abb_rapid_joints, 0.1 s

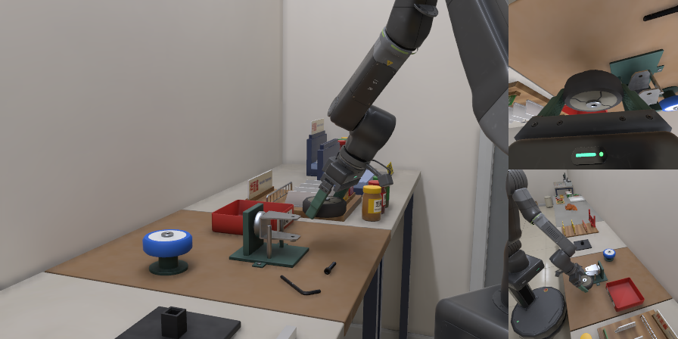R joints -5 39 96 37 21 -56, 588 45 92, 44 26 -86, -49 87 1, 100. Torso joints 505. Base. Camera -367 689 375, 88 -43 -17, -44 -90 -1
MoveAbsJ [-5.2,39.1,95.5,37.2,21.0,-56.2], vmax, fine, tool0;
g_MoveTo 99.7;
Set_torso [505.3];
Set_base [0.0,0.0,0.0];

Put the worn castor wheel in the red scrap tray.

MoveAbsJ [-7.8,42.3,89.0,23.0,19.8,-33.7], vmax, fine, tool0;
g_MoveTo 89.5;
Set_base [0.1,-0.1,0.0];
